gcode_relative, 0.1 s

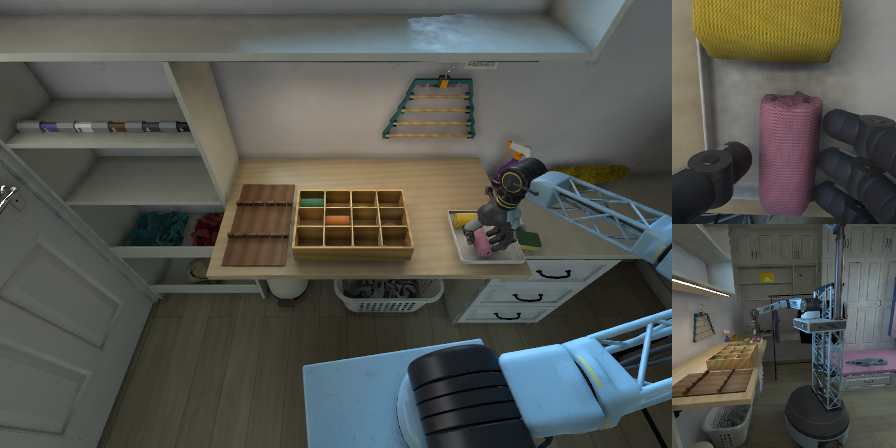R 532 -369 58, 0 0 -100, -15 -99 0, 48, tips 0 -36 174, 30 36 177, 0 36 178, -30 36 178. Base. Camera 15 192 881, 62 -9 -78, -14 -99 0

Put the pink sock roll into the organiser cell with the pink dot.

G91 G1 X-0.9 Y0.1 Z13.7 A0.0 B0.0 C0.0 S1.9
M100 (thumb) 0.0 1.4 0.0
M100 (index) 0.0 -1.3 -0.1
M100 (middle) 0.0 -2.3 -0.4
M100 (ring) 0.0 -1.4 -0.1
